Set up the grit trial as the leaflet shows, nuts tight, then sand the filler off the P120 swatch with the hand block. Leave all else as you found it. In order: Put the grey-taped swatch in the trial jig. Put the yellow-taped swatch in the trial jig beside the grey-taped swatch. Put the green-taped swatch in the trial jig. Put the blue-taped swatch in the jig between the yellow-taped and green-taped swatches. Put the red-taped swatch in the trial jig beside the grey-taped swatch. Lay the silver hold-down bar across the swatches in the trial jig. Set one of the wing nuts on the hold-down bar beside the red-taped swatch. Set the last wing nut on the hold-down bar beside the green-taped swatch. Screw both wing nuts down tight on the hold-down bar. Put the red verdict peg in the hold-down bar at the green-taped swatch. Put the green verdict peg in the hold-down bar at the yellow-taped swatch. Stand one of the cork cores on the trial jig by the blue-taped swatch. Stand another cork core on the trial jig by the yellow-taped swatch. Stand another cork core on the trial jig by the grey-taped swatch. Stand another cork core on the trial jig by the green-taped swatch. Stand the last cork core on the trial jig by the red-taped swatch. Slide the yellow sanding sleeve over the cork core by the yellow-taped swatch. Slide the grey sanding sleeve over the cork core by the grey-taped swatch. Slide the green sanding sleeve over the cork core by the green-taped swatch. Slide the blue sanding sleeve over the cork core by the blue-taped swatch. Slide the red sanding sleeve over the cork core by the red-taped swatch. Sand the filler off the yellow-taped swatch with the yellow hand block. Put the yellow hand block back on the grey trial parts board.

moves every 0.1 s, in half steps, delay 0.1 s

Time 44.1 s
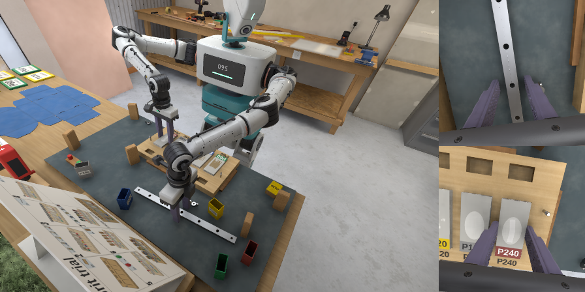C540 R451655437500600499415500552049e403567492 L481662349500600500544500590031e541583393

L500500500500500500469
R500502500
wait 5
R500502500500500500510
R500502500500500500508
hold
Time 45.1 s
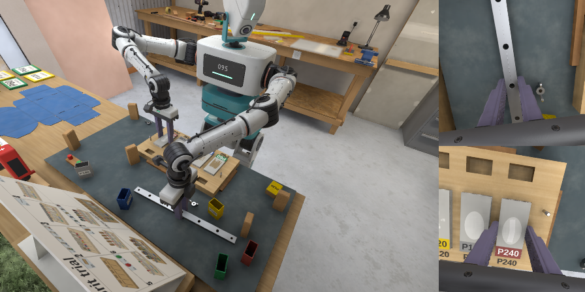C540 R451655437500600500415500552049e403567492 L481662349500600500544500590022e541583393

hold
hold
hold
R500492502 L500490500
